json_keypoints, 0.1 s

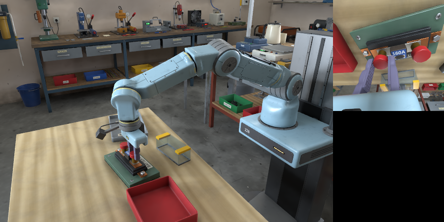R 745 28 929, 0 1 -100, 14 -99 -1, 28. Base. Camera 946 729 1399, -38 -82 -42, -90 43 -2
{"arm": {"points": [745.5, 26.2, 1049.5, 741.8, 51.4, 929.8, 748.3, 3.7, 929.2]}, "base": [0.0, 0.0, 0.000]}

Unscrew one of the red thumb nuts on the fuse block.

{"arm": {"points": [746.4, 25.0, 1050.5, 743.8, 36.3, 930.6, 747.9, 16.5, 930.4]}, "base": [0.0, 0.1, 0.000]}
